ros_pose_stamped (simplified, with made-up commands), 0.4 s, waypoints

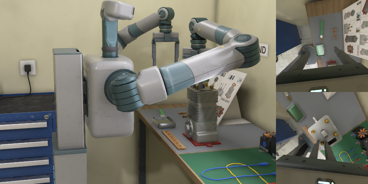R 449 67 1116, 0 1 -100, 69 -72 -1, 22. L 421 434 1164, 0 0 -100, 100 -2 0, 108. Base. Camera -190 -1444 1428, 23 95 -21, 97 -24 0
right_pose: {position: {x: 0.4492, y: 0.0671, z: 1.1156}, orientation: {x: -0.929, y: -0.371, z: -0.001, w: 0.003}}
right_gripper: {position: 0.0221}
left_pose: {position: {x: 0.4209, y: 0.4338, z: 1.1645}, orientation: {x: 0.715, y: 0.700, z: 0.002, w: 0.000}}
left_gripper: {position: 0.1075}
base: {forward: 0.0000, left: 0.0000, turn_left: 0.000}

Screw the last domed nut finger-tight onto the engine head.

right_pose: {position: {x: 0.4494, y: 0.0668, z: 1.1157}, orientation: {x: -0.921, y: -0.389, z: 0.000, w: 0.002}}
left_pose: {position: {x: 0.4208, y: 0.4338, z: 1.1645}, orientation: {x: 0.715, y: 0.700, z: 0.002, w: 0.000}}
base: {forward: 0.0001, left: 0.0000, turn_left: 0.000}
